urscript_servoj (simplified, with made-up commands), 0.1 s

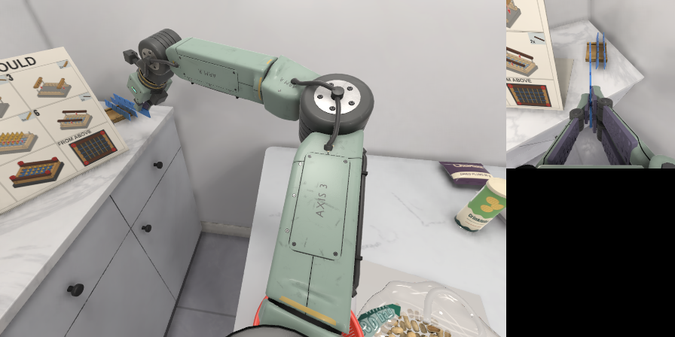R joints 16 112 -90 84 -76 48 10, 800 420 125, 34 62 -70, 88 -48 1, 2. Torso joints 614. Base. Head 9 43. Camera 238 12 449, 73 11 -68, 15 -99 0
servoj([0.2741, 1.9573, -1.5636, 1.4678, -1.3184, 0.8361, 0.1770])
rq_move(250)
set_torso([0.614])
set_base([0.000, 0.000, 0.0000])
set_head([0.1491, 0.7462])

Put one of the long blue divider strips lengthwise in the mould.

servoj([0.4380, 1.9324, -1.4423, 1.6274, -1.2968, 0.8917, 0.1368])
rq_move(255)
set_torso([0.615])
set_base([0.000, 0.000, -0.0002])
